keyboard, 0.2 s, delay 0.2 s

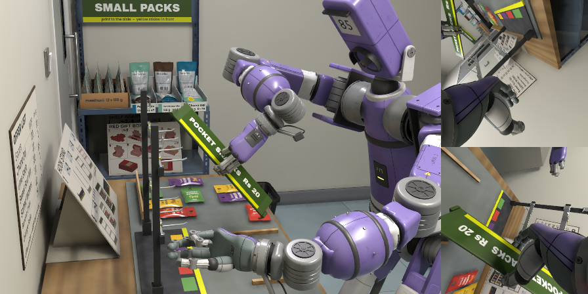R 25 495 1389, -57 59 58, -49 32 -81, 61, tips 15 7 125, 24 83 125, 7 83 125, -11 43 56. L -66 506 900, -93 -11 -34, 36 -11 -93, 40, tips 15 -19 125, 24 -74 125, 7 -74 125, -10 -40 66. Base. Camera 757, 1 31 95, 100 -2 0

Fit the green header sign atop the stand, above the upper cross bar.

R> a17 r32 s12 i12 q11 j2 x15
